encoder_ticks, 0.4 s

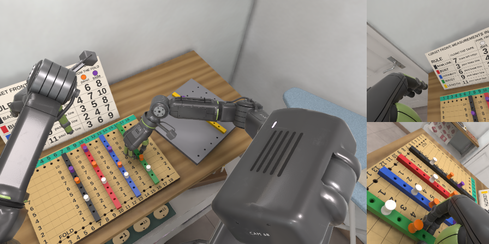R joints 33 44 -43 90 77 -61 -44, 478 -197 49, 2 0 -100, 39 92 1, 13, tips 16 33 124, 23 60 125, 6 61 125, -10 42 56, -22 41 51. L joints 106 14 -79 82 -111 93 -115, 555 3 430, 0 0 -100, -100 0 0, 96, tips 15 12 123, 21 -106 124, 4 -106 125, -13 -107 122, -28 -104 102. Torso joints 469. Base. Camera 107 201 988, 26 -53 -81, -85 -52 7
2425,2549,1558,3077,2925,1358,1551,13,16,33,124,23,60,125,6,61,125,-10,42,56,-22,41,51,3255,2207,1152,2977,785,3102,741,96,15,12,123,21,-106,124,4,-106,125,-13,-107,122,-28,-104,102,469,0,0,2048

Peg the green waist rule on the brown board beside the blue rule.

2412,2536,1553,3048,2923,1376,1525,0,17,49,118,23,52,122,6,53,121,-10,42,56,-21,41,52,3255,2206,1152,2975,785,3102,740,96,15,12,123,21,-106,124,4,-106,125,-13,-107,122,-28,-104,102,469,0,0,2048
